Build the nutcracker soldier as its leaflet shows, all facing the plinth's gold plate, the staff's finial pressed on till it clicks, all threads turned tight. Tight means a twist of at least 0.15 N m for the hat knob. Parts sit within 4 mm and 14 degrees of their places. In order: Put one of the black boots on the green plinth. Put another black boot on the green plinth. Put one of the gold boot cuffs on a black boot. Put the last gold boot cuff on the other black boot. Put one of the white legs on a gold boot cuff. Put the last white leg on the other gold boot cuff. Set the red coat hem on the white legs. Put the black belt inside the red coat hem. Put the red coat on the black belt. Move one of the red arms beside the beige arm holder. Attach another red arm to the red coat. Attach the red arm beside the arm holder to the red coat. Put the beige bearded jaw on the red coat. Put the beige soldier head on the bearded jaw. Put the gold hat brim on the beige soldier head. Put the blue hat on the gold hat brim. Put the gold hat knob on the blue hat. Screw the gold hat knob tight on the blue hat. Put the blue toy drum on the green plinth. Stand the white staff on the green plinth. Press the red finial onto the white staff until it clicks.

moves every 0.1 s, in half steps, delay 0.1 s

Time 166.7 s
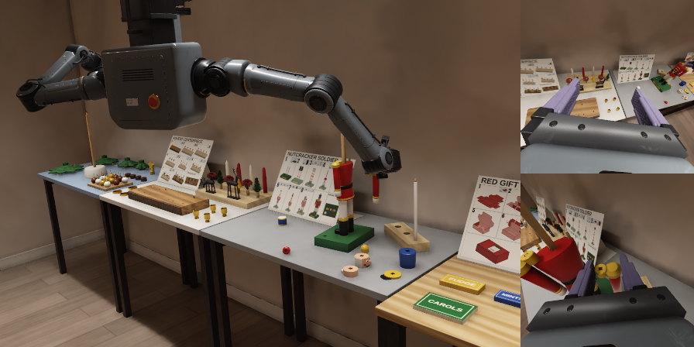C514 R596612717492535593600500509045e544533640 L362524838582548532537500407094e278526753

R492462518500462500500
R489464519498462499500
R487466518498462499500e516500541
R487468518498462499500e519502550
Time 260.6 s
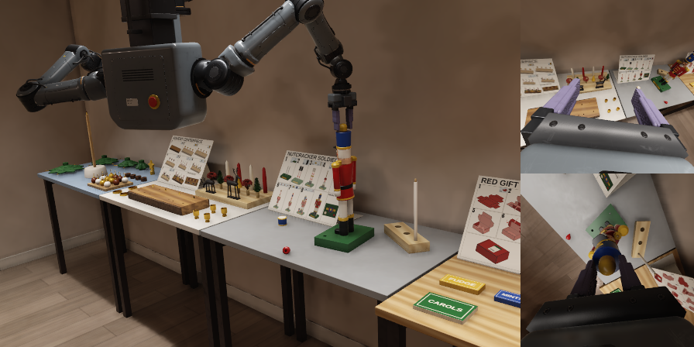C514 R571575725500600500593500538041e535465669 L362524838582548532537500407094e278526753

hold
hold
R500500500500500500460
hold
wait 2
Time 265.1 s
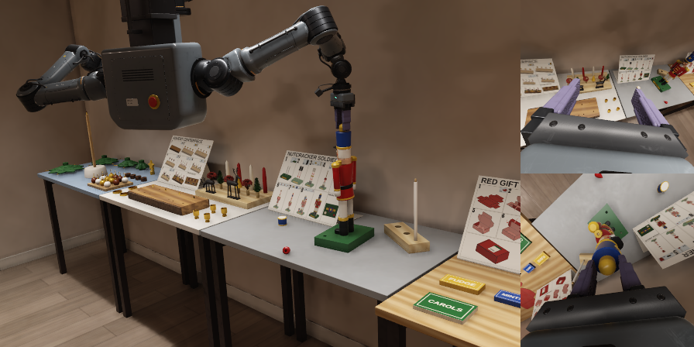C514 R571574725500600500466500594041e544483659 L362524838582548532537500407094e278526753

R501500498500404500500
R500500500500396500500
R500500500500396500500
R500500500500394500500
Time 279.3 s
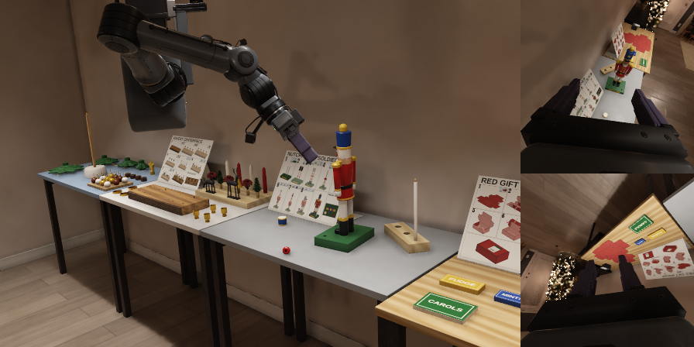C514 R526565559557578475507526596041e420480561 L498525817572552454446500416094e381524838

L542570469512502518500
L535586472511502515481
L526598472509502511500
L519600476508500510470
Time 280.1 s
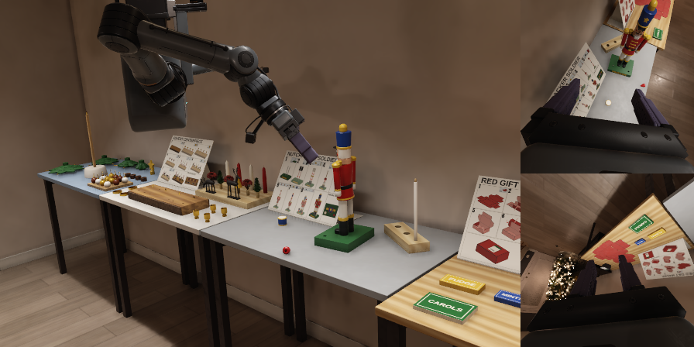C514 R526565559557578475507526596041e420480561 L511563806559571460444500417094e396518843

L501602486504496503500
L501602486
L500602484501496502500
L500602484500494500500
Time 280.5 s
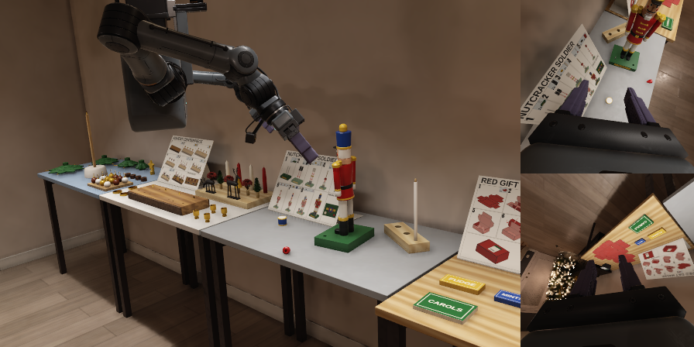C514 R526565559557578475507526596041e420480561 L511582802558573463446500416066e400518843

L500602484500494500500
L497602483500494500500
L497600483499492498500
L496600484498492497500
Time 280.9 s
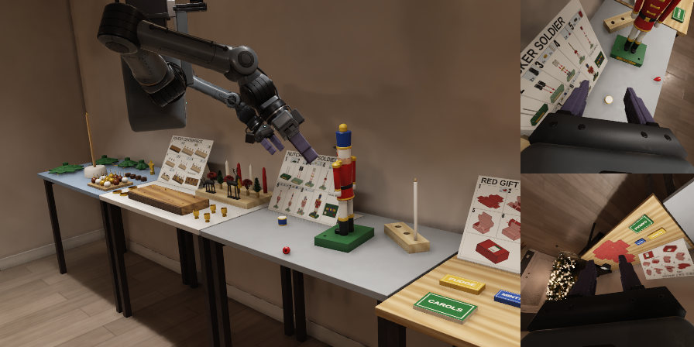C514 R526565559557578475507526596041e420480561 L512608798558573465449500414064e408520844

L497600483500492496500
L497602483500490496500e569534491
L499602482497490495500e568542487
L501598481497488495500e562560479
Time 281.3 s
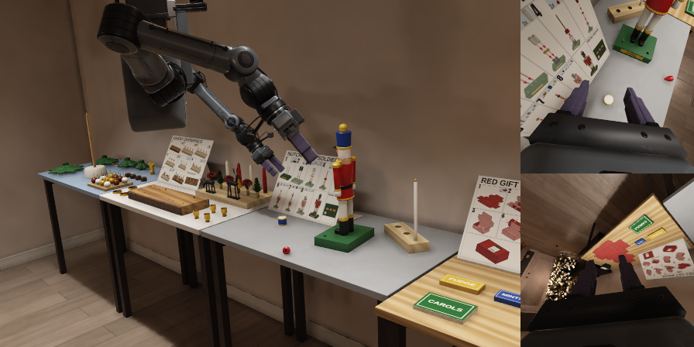C514 R526565559557578475507526596041e420480561 L511631794562572468455500411064e422527843

L497600479497488495500
L497598479498488492500
L501590481498486492500
L501578481498488492500
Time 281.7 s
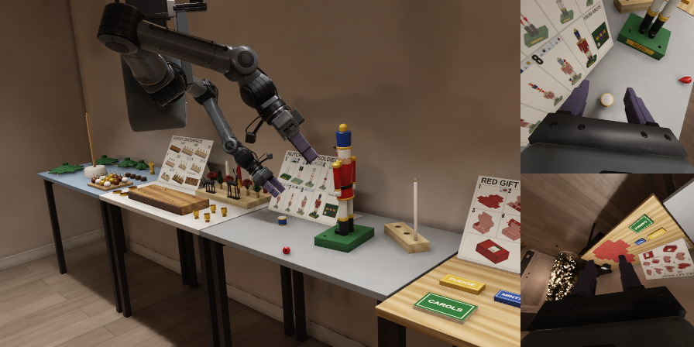C514 R526565559557578475507526596041e420480561 L511650790567569472461500408064e434542838

L501556486498490492500
L501534493
L502516499
hold
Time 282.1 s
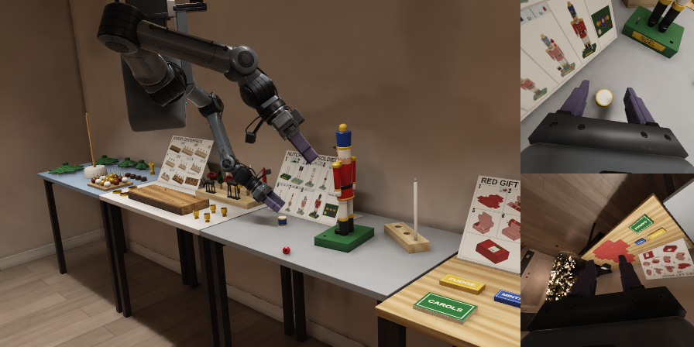C514 R526565559557578475507526596041e420480561 L511666786573564476469500405064e439554831

L499500498500498500500
hold
hold
hold
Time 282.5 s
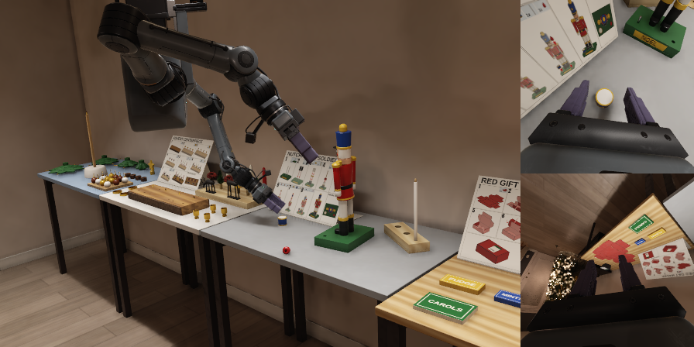C514 R526565559557578475507526596041e420480561 L511666786573564477470500405064e439555831

L502516499
L503534498
L506552494
L509560495
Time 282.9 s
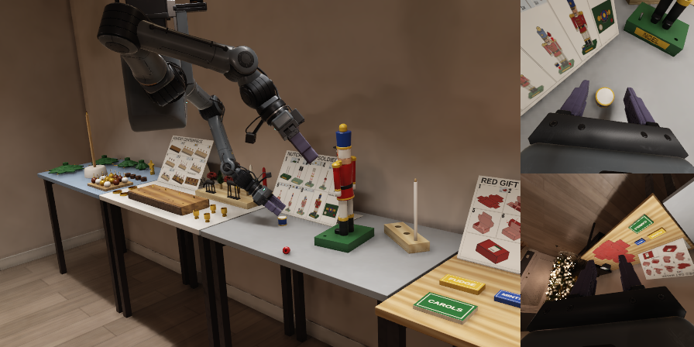C514 R526565559557578475507526596041e420480561 L511670786573564477470500405064e440558829

L505550497
L502532499
L501516502
hold
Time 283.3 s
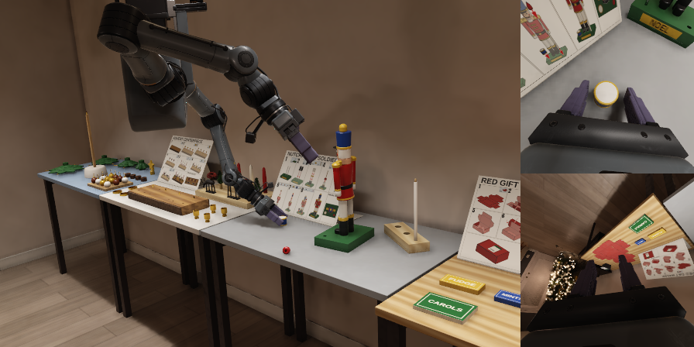C514 R526565559557578475507526596041e420480561 L512680785573564477470500405064e442566822

hold
L500498500500500500460
L500500500500500500460
L500500500500500500460
hold
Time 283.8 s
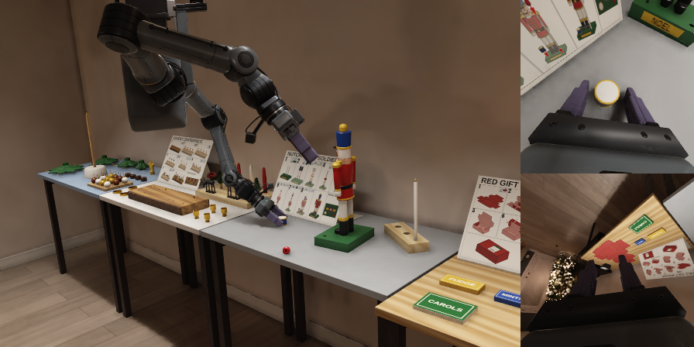C514 R526565559557578475507526596041e420480561 L512681785573564477470500405064e442567822

L500500500500500500460
L501500502500500500460
L500500500500500500490
L500500500500500500490
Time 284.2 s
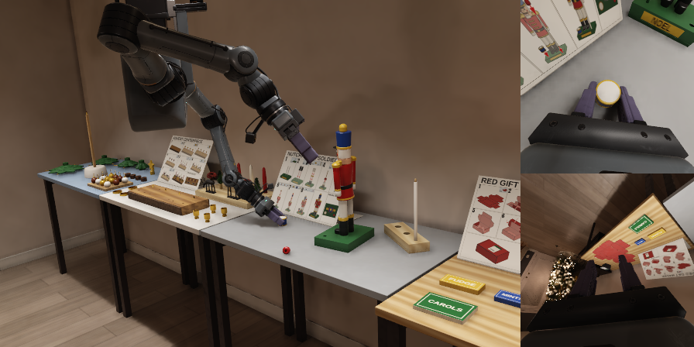C514 R526565559557578475507526596041e420480561 L512681785573564477470500405039e442567822

L500500500500500500490
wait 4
L500482500e506484510
L503464501
L510448501501498502500
L516442496502496503500
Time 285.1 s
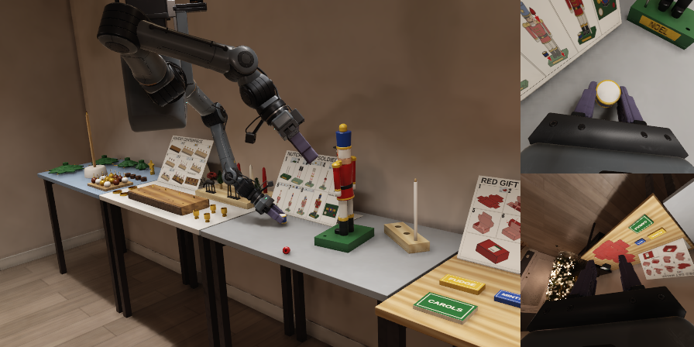C514 R526565559557578475507526596041e420480561 L512679785573564477470500405039e443563824

L537444480502494503500
L556448464500492504500
L572456448499494503500
L580466442500496500500
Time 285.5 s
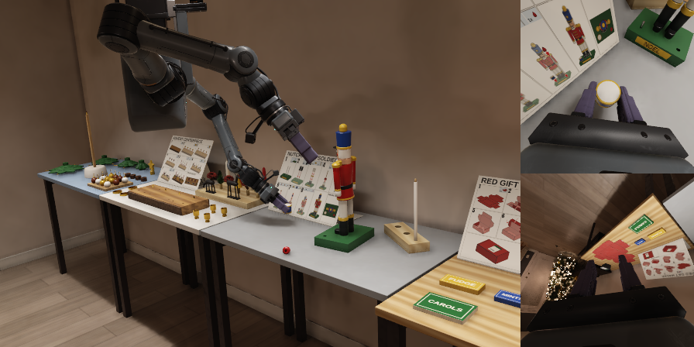C514 R526565559557578475507526596041e420480561 L520665782572567481475500403039e445555828

L583476440501496497500
L586484441500498496500e557514454
L589496441498498497500
L591506445498496497500
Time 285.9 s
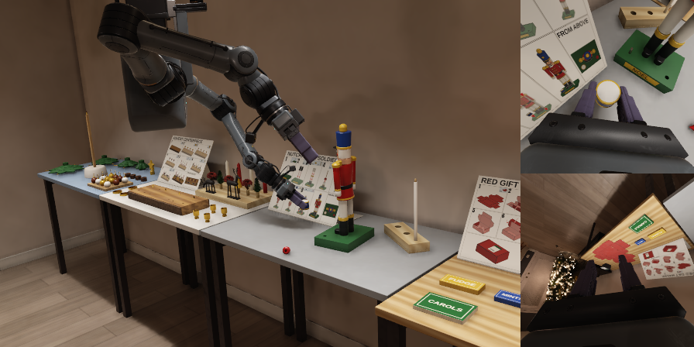C514 R526565559557578475507526596041e420480561 L539659769574565483477500403039e455557821

L585514455499496498500
L575520467500496500500
L556518480500496500500
L531512490500496500500
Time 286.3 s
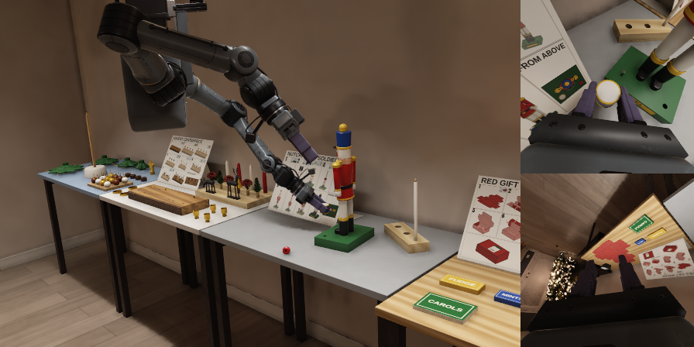C514 R526565559557578475507526596041e420480561 L558662759575564484480500402039e466563807

L512506498
hold
hold
hold
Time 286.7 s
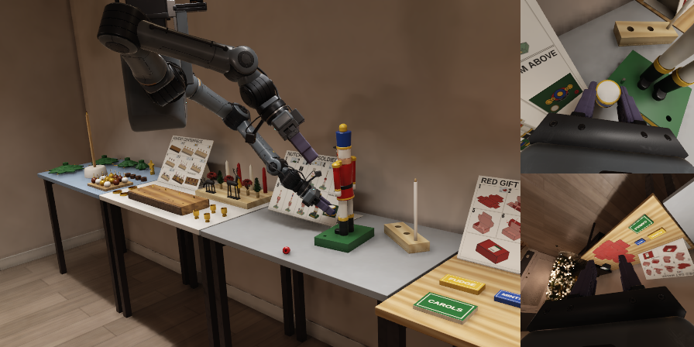C514 R526565559557578475507526596041e420480561 L562664758575564485481500402039e468565802

hold
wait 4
L509502491
L520504478
L531504465
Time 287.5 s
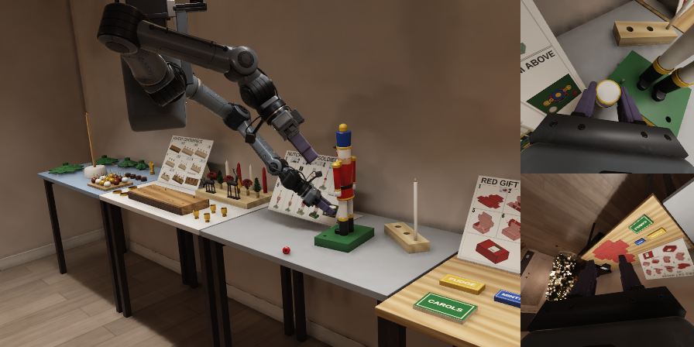C514 R526565560557578475507526596041e420480561 L563664757575564485481500402039e469565801

L537504459
L538504461
L531504465
L518508479
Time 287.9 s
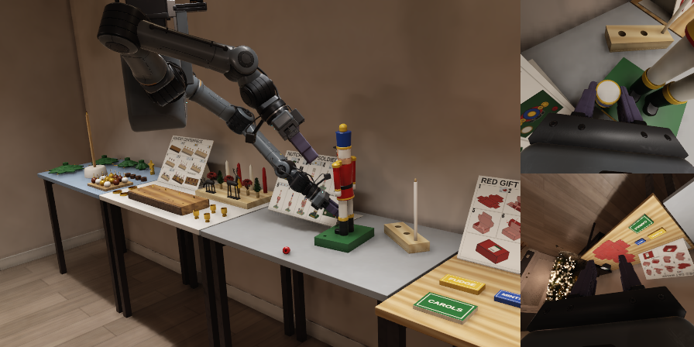C514 R526565559557578475507526596041e420480561 L572665748575564485481500402039e473568791

L509512491
L503514498
L502514499
L500512500
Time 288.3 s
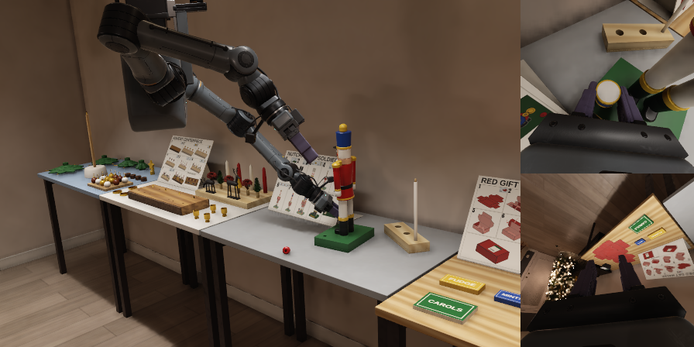C514 R526565559557578475507526596041e420480561 L573668746575564485481500402039e474570785

L498508501
hold
L500502500
hold
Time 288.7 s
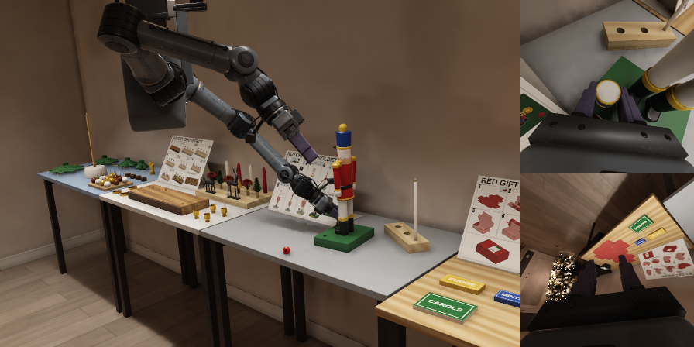C514 R526565559557578475507526596041e420480561 L573669746575564485481500402039e474571783

hold
L500504500
L500506500
L500510500
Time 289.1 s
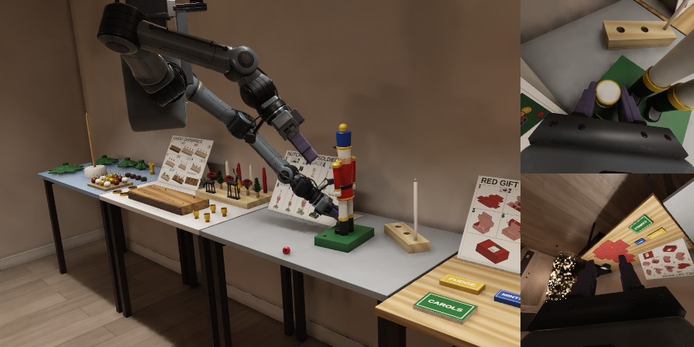C514 R526565559557578475507526596041e420480561 L573670746575564485481500402039e474572782

L500512500
L500510500
L500506500
L498504501
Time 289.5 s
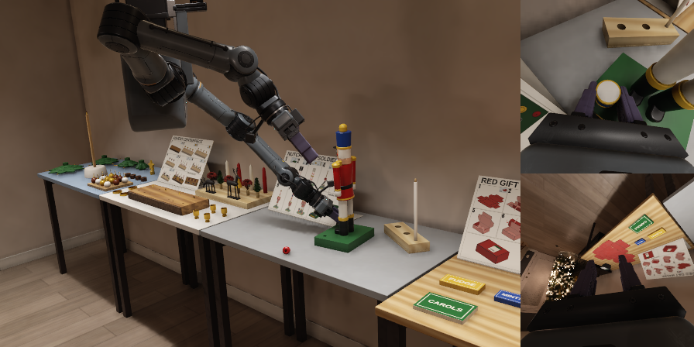C514 R526565559557578475507526596041e420480561 L573672746575564485481500402039e473573779

hold
hold
L500502500500500500510
L500502500500500500508
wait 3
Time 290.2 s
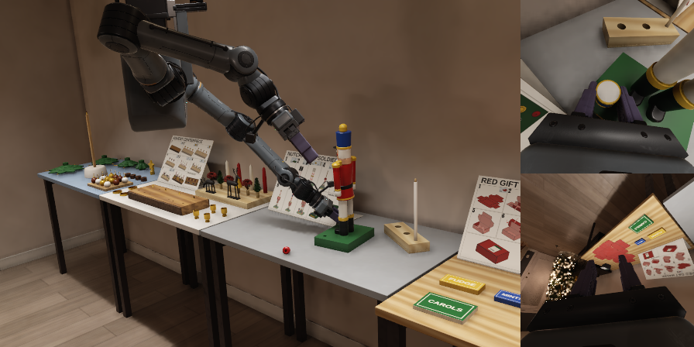C514 R526565559557578475507526596041e420480561 L573673746575564485481500402039e473573779

hold
R499500498501498502500 L495494503
R498504497502494503500 L482484505
R497512495501488506500 L467472507
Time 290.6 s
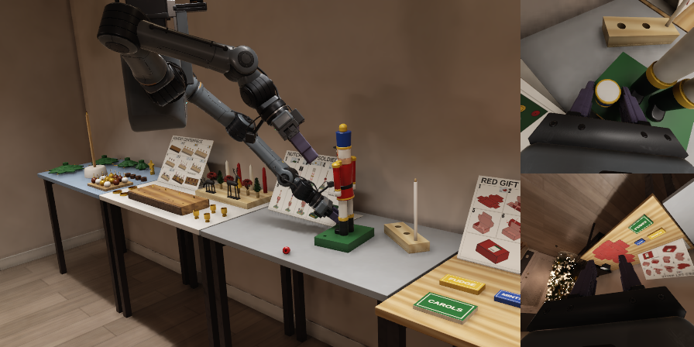C514 R526565559557578475506526596041e420480561 L573672746575564485481500402047e473573780

R495524491501482511500 L455460509
R491536489502476512507 L453458510
R491546489502474515500 L459468509
R492554486500474516509 L458470512501500502500e490472552
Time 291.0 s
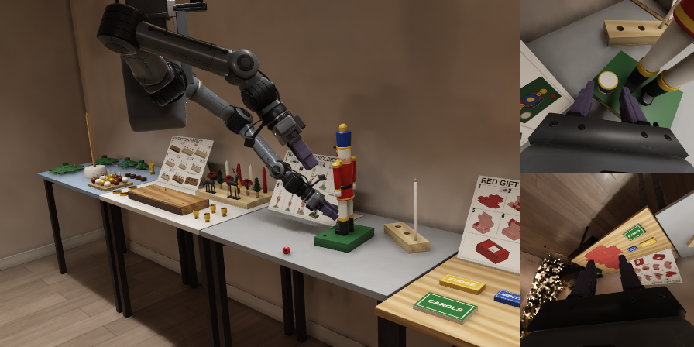C514 R525570557554583484492525597041e420480560 L564665748575564486481500402047e470567796

R492558486500474516500 L446464519
R491562489500474516500 L432458531501498502500
R489564488500474516500 L420458538500498504500
R490566487497472515500 L423462538
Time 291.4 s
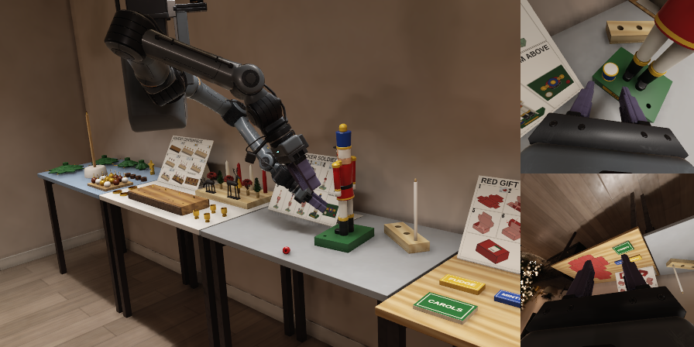C514 R523583554545589494469522593050e426485558 L552657752575565487482500402047e465561810

R492566486497472515500 L430470539499498503500
R491560484496476514500 L445478533502498503500
R491552484493478513500 L465484520
R494540490494482510500 L482492508
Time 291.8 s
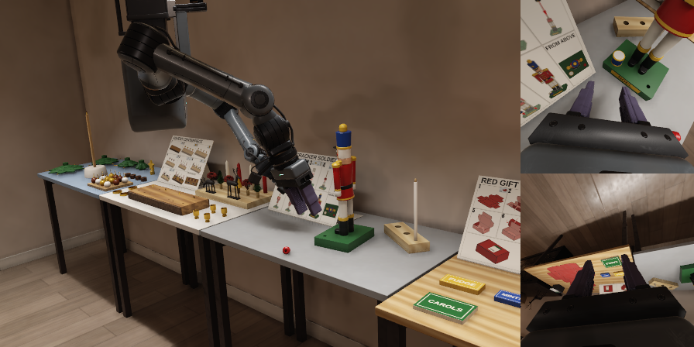C514 R521597551535594500449519584050e433493556 L536649760573567488484500401047e456554822

R496526493497488506500 L493498504498500501500
R498514497 L498500501
hold
hold
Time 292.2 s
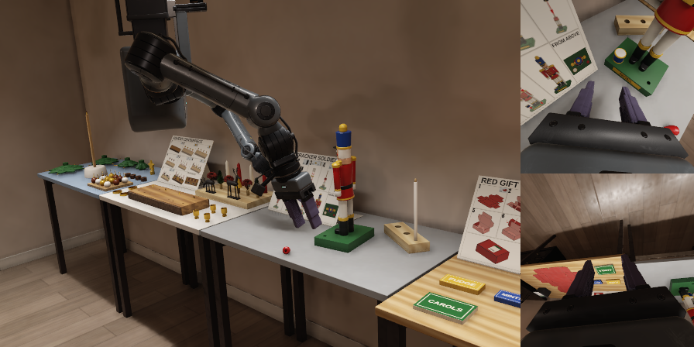C514 R520604550530595501439518577050e436497555 L534648761573568488484500401047e454553824

hold
hold
hold
R502498499
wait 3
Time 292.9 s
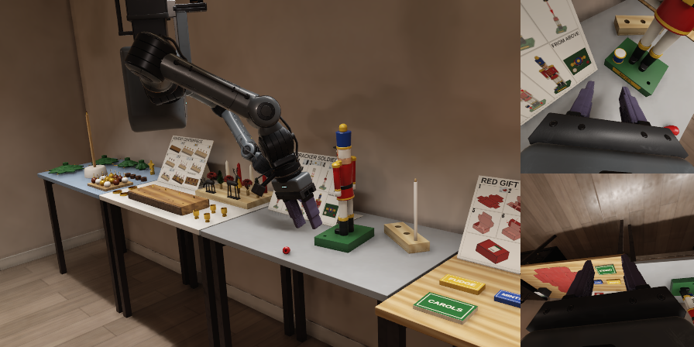C514 R521604549530595501440519578050e436497555 L534648761573568488484500401047e454553824

B500500502
B500500509
R501500502 B500500519
B500500530
B500500539
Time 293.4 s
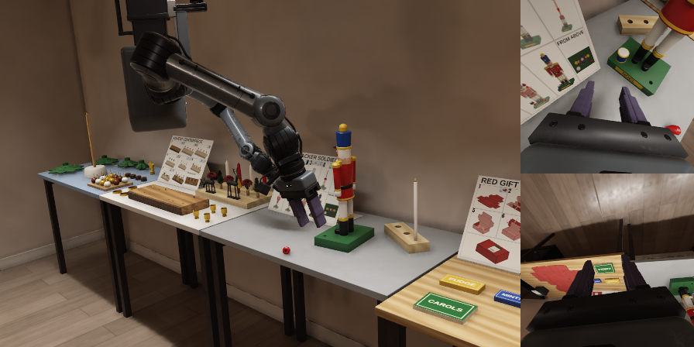C514 R525603553530595502438519576050e440497556 L532648764573568490486500401047e451553826

B500500547
B500500555
B500500562
B500500567
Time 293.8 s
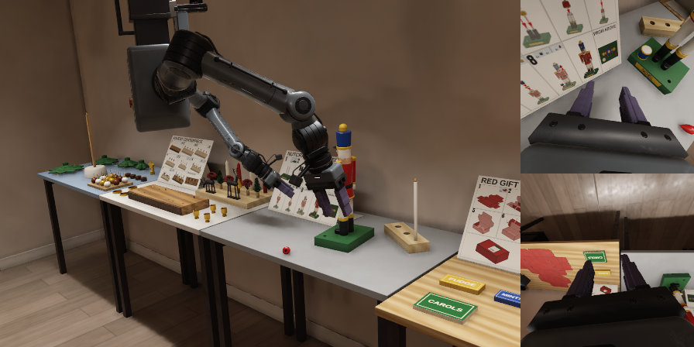C514 R541604568530595505429519568050e460497561 L523648779574568499498500400047e432553830

B500500572
B500500576
B500500578
B500500578
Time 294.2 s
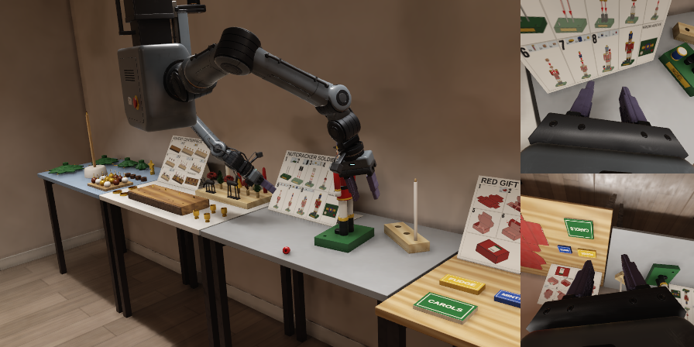C514 R569604603528595512415519549050e488497576 L500648804572568517523500403047e402553832

B500500577
B500500576
B500500573
B500500569
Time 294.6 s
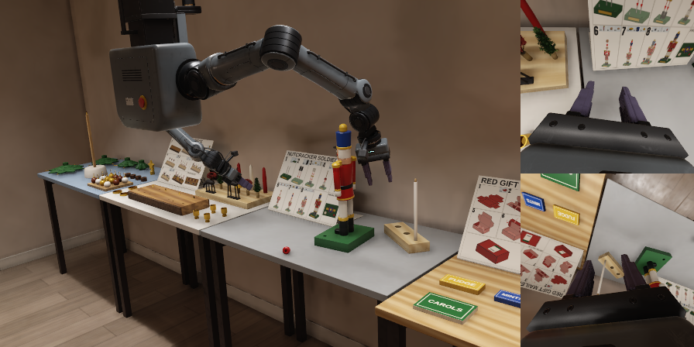C514 R586604644524595519405519527050e515497598 L472648822566568533545500411047e370553826

B500500563
B500500556
B500500549
B500500541
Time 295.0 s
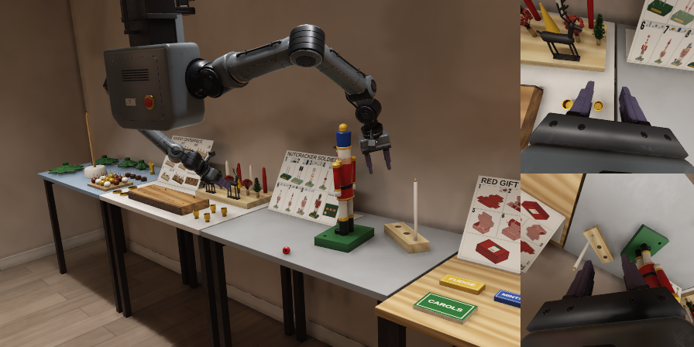C514 R593604680520595523402519508050e532497621 L446648832558568545562500421047e346553816

B500500532
B500500522
B500500512
hold
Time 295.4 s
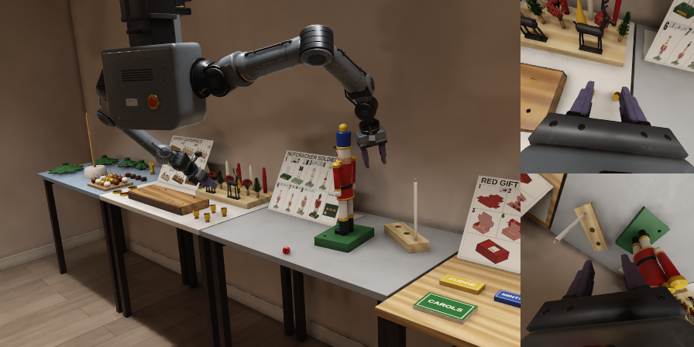C514 R594604698518595525402519498050e540497634 L433648835553568551569500428047e334553809

hold
hold
hold
R499502497497496501500
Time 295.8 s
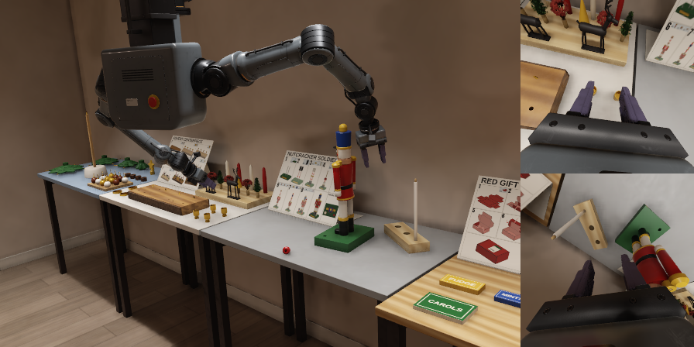C514 R594604700517595525402519497050e540497635 L431648835553568551570500429047e333553808

R498502495494490499500
R497504492489480499500
R497508488485474500500
R499512484483472499500
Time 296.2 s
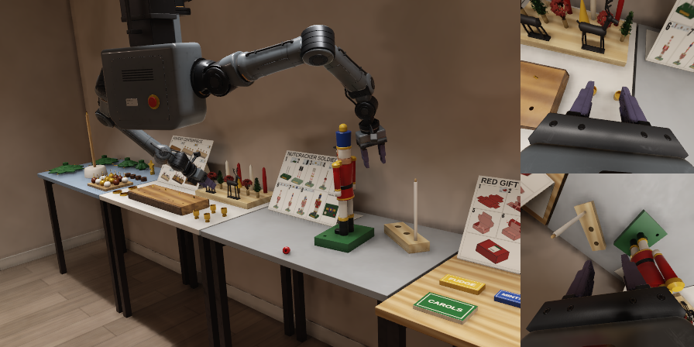C514 R594604699515596522402518488050e541498635 L431648835553568552570500429047e333553808

R499512482482472496500
R499514482482472496500
R501516483482472496500
R503518484483472494500
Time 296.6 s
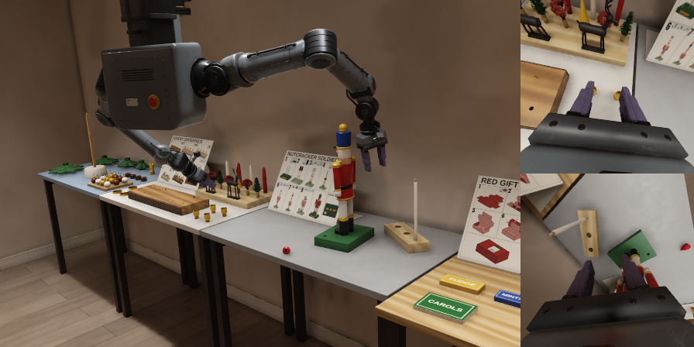C514 R593607695514598512408517465050e542501638 L431648835553568552570500429047e333553808

R505520485482472492500
R505524485482472492500
R506524487482472492500
R508526488483472490500
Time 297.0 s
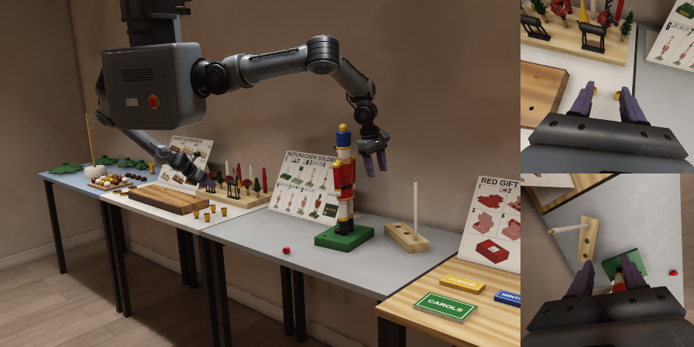C514 R595611692518598502419516443050e544505639 L431648835553568552570500429047e333553808

R509530489484472488500
R511532490484472486500
R512532492484472486500
R512534492484472486500
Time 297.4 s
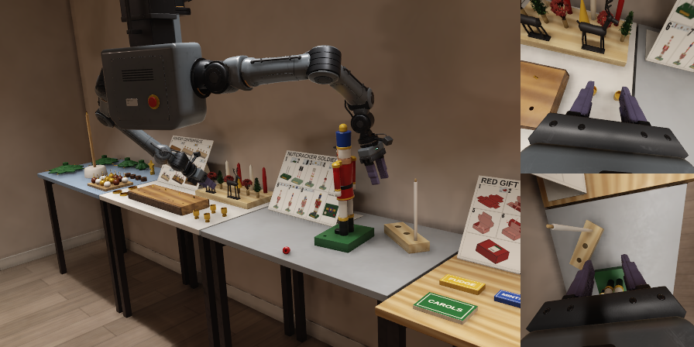C514 R596617690525597495433514427050e545512640 L431648835553568552570500429047e333553808

R514536493487474485500
R516538494488474483500
R519542498487472481500
R520544500487472481500
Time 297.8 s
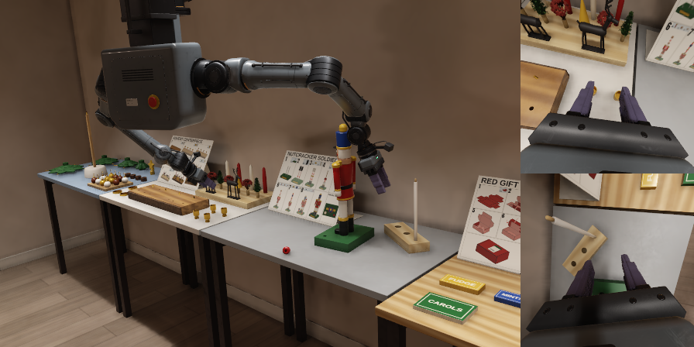C514 R600626688539592491453511412050e545520639 L431648835553568552570500429047e333553808

R520546500489472482500
R522546499490472480500
R523548502490474478500
R526552505493474477500
